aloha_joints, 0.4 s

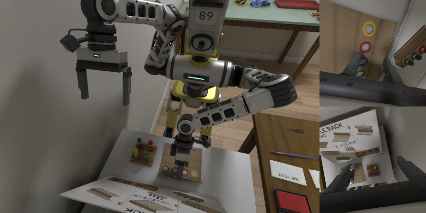R joints 159 -23 140 66 -135 -86 -24, 499 -209 385, 43 5 -90, 4 -100 -3, 110. L joints 121 8 -124 99 -90 59 5, 487 14 28, 44 4 -90, 90 8 44, 53. Torso joints 234. Base. Camera 769 26 689, -66 -21 -72, -28 96 -2
[2.110, 0.136, -2.162, 1.735, -1.572, 1.022, 0.081, 0.48, 2.783, -0.394, 2.441, 1.149, -2.364, -1.505, -0.423, 1.00, 0.234, 0.000, 0.000, 0.000]

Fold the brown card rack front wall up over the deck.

[2.110, 0.110, -2.190, 1.772, -1.640, 1.007, 0.172, 0.42, 2.777, -0.390, 2.440, 1.139, -2.365, -1.507, -0.419, 1.00, 0.233, 0.000, 0.000, 0.000]
